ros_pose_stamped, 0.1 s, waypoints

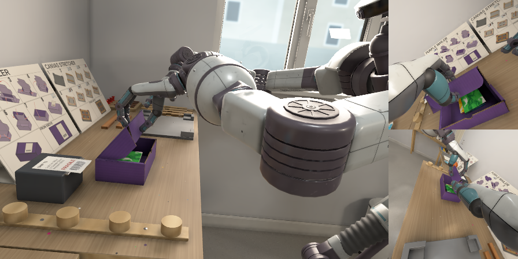R 754 -292 967, 1 15 -99, 43 89 14, 35, tips 73 128 92, 38 177 120, 6 189 126. L 829 -8 987, 32 -1 -95, -95 1 -32, 32, tips 21 -31 153, 30 -83 154, 6 -83 154. Base. Camera 670 817 1227, -2 -96 -28, -99 0 10
right_pose: {position: {x: 0.7540, y: -0.2921, z: 0.9670}, orientation: {x: -0.218, y: -0.973, z: -0.076, w: 0.010}}
right_gripper: {position: 0.0350}
right_thumb: {thumb_x: 0.0729, thumb_y: 0.1277, thumb_z: 0.0921}
right_index: {index_x: 0.0376, index_y: 0.1768, index_z: 0.1198}
right_middle: {middle_x: 0.0060, middle_y: 0.1895, middle_z: 0.1258}
left_pose: {position: {x: 0.8288, y: -0.0080, z: 0.9866}, orientation: {x: -0.692, y: 0.703, z: -0.116, w: 0.112}}
left_gripper: {position: 0.0320}
left_thumb: {thumb_x: 0.0214, thumb_y: -0.0309, thumb_z: 0.1526}
left_index: {index_x: 0.0298, index_y: -0.0832, index_z: 0.1540}
left_middle: {middle_x: 0.0057, middle_y: -0.0834, middle_z: 0.1544}
base: {forward: 0.0000, left: 0.0000, turn_left: 0.000}

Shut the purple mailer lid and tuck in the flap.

right_pose: {position: {x: 0.7545, y: -0.2920, z: 0.9664}, orientation: {x: -0.221, y: -0.972, z: -0.078, w: 0.009}}
right_gripper: {position: 0.0352}
right_thumb: {thumb_x: 0.0729, thumb_y: 0.1280, thumb_z: 0.0920}
right_index: {index_x: 0.0381, index_y: 0.1778, index_z: 0.1189}
right_middle: {middle_x: 0.0052, middle_y: 0.1897, middle_z: 0.1255}
left_pose: {position: {x: 0.8159, y: -0.0079, z: 0.9691}, orientation: {x: -0.687, y: 0.698, z: -0.144, w: 0.139}}
left_gripper: {position: 0.0296}
left_thumb: {thumb_x: 0.0211, thumb_y: -0.0329, thumb_z: 0.1517}
left_index: {index_x: 0.0298, index_y: -0.0823, index_z: 0.1539}
left_middle: {middle_x: 0.0057, middle_y: -0.0837, middle_z: 0.1544}
